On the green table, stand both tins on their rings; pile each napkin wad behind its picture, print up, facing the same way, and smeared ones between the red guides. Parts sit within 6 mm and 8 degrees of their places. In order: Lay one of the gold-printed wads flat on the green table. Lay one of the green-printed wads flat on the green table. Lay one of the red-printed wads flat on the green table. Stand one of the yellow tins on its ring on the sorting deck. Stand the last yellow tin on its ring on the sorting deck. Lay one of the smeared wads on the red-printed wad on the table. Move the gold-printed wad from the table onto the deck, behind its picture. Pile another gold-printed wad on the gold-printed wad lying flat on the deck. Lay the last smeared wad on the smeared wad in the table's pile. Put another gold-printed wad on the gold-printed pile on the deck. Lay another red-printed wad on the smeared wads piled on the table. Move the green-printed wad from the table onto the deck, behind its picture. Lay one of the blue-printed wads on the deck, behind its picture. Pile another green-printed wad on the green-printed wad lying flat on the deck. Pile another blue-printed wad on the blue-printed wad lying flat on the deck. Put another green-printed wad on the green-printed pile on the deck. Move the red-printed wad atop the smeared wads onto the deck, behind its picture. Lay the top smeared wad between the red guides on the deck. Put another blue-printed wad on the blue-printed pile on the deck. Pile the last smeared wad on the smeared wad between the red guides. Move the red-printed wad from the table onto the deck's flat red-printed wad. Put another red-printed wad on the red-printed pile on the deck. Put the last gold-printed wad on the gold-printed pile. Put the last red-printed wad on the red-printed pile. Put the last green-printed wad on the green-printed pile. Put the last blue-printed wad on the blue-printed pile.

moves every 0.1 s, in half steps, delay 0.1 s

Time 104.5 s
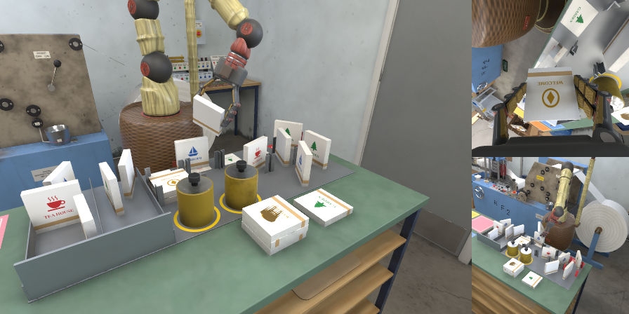C525 R479564454456589486587539469103e442441516

R439544434566462496500
R437550435565462491500
R437552435563462485500
R436554434562462481500
R436552434562464478500
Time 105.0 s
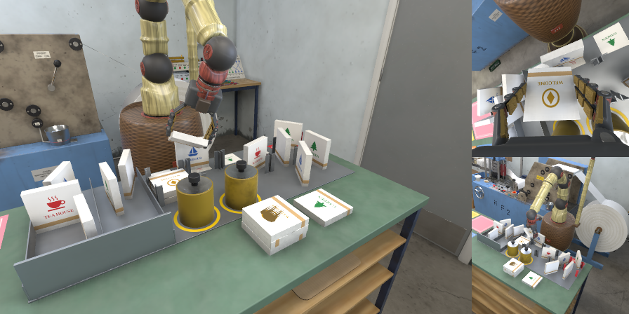C525 R463577435462588527591532526103e446449489

R445546442555468479500
R456536456543474480500
R471520474526484487500
R487508490511492494500
R496500501
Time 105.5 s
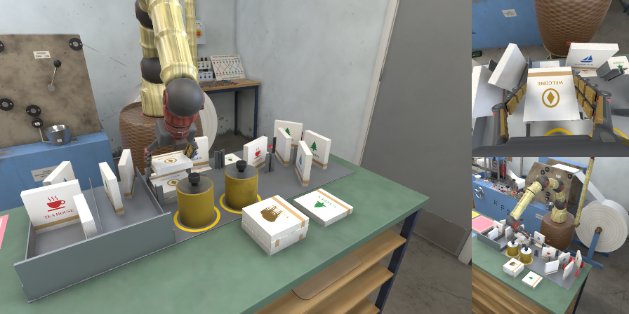C525 R452588422467578554585500553103e445467462

R500498503500498500500
hold
hold
Re508498481
hold
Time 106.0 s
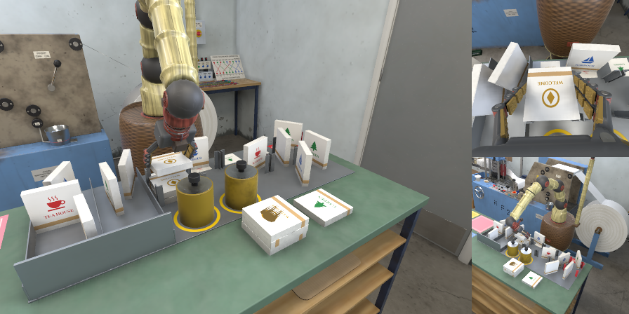C525 R452588422466577554584499554103e445468461

R500498503
R503500500
R503510500
R503524500
R498536501
